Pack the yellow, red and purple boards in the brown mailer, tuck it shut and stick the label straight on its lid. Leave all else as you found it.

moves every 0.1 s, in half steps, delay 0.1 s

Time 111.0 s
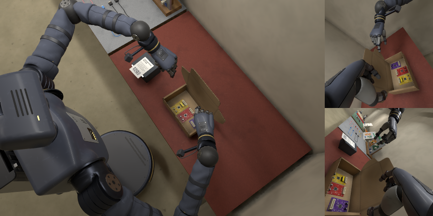C572 R533727308524586544472462588050t516502624i515591625m506544574r490540566l478539560e501721198 L496711356513599502425508566020t515478624i515429625m506456574r490460566l478461559e400671404

R520486500494468483500i500495500 L521486512505526493500
R520488500494466483500t500508500i500495500 L516492509503520493500
R522488499494466483500t500505500i500495500 L517496511503522493500e515504495
R523490501495468485500t500508500i500492500 L519498514504530491500
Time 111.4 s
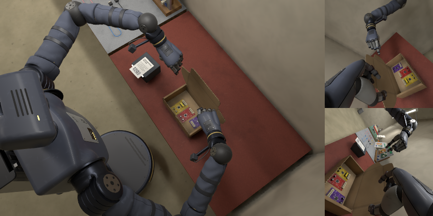C572 R537725308524585546447471580039t515510624i515585625m506544574r490540566l478539560e506718203 L501708358519598501439511579020t515478624i515429625m506456574r490460566l478461559e405673403

R523490501495468485500t500503500i500495500 L520502516505534487500
R523492501495466485500t500516498i501484498m500500498r500500498l501500498 L520510516505534487500
R525492501495466485500t500503500i500496500m501500500r500500499l501500500 L516516517507534486500
R525496501495466487500t500503500i500496500m500500501r500500501 L514520517507534484500
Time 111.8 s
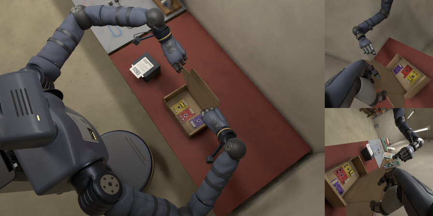C572 R542723309522584549427481565022t515520624i516572625m506544573r490540565l479539559e512715210 L506709361528596499461512591020t515478624i515429625m506456574r490460566l478461559e409677401

R527498500495466487500t500500501i500499500m500500501r500500501l500500501 L512524518507532484500
R527500500493466487500t500511498i501488498m500500498r500500498l500500498 L512528518507532484500
R527504500493466487500t500502500i500499500m499500500r500501500l500499500 L510532518507532484500
R526508498495468489500t500507499i500495500m500500499r500500499l501500500 L510538518509532484500
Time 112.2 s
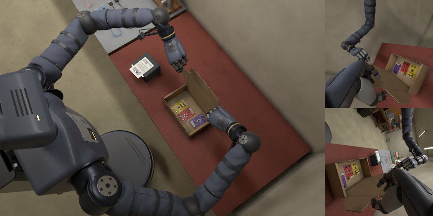C572 R548722309517585551411491545014t515525624i516566624m506543573r490540565l479539558e517711219 L509714365538592495486511598020t515478624i515429625m506456574r490460566l478461559e413682399

R520508500496476493500t500496501i499506501m500500501r500500501l500500501 L510538518511532483500e514518489
R516506499497482495500 L510540518511532483500e516516488
R516510499499480494500m500500501r500500501 L508538519509530484500e514516489
R518514498498478492500 L508534517509526486500e514514489
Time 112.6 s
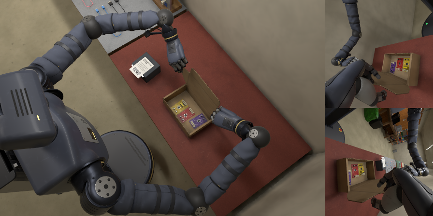C572 R552724309512585552404497528019t515523624i515571625m506543574r490540566l479539559e520708227 L511722369548587492510504599020t515478624i515429625m506456574r490460566l478461559e416686397

R514510499497486495500 L506520511506516490500e511504494
R504504499498494498500 Le502502498
L500500500
hold
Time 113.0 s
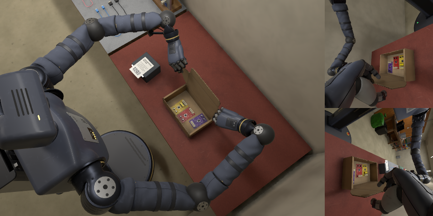C572 R554726309510585552402500519020t515522624i515571625m506543574r490540566l478539559e521706231 L513726371552585489520500598020t515478624i515429625m506456574r490460566l478461559e418688395

R500502500 L500502500
R500514502502502500500 L503514497
R501526504t500502500i500498500 L507526494t500498500i500502500
R503532505t500506499i500495499r500500499 L509534496t500495500i500505499m500500499
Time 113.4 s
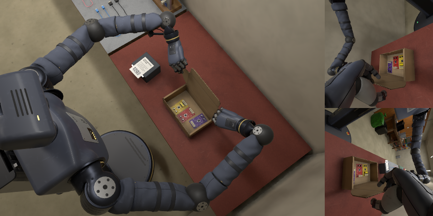C572 R554728309510585552402500520020t515522624i515571625m506543574r490540566l478539559e521706230 L513728370552585489520500598020t515478624i515429625m506456574r490460566l478461559e419689395

R504534507t500503500i500498500r500499500 L508536500t500498500i500503500m500500501
R503534505t500504500i500497500r500500501 L505534503t500497500i500504500m500500501
R504528501r500500501 L501526504t500498500i500502500m500500501
R503514495502500498500t500503500i500497500 L497514503502500498500t501487497i502512497m500500497r500500498l501500499
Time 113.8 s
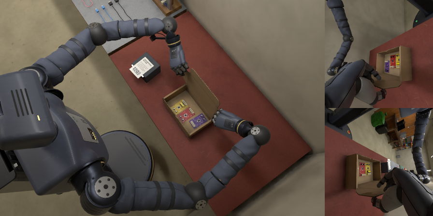C572 R555735310510585552402500520014t515527624i515568625m506543574r490540566l478539559e520709231 L515735370552585489520500598014t515474624i515433625m506457575r490460566l478461559e420692393

R500504492503500497500t500503500i500497500 L495504503501500496500t500497500i500504500m500500499r500499500l501500500
Rt500504500i500497500 L493500504t500498501r500500501
R499500496i500497500 L495500503500500498500t500507502i499499502m500500502r500500501
R501500496502502500500t500504500i500497500 L494500501500496498500t500505501i500503501
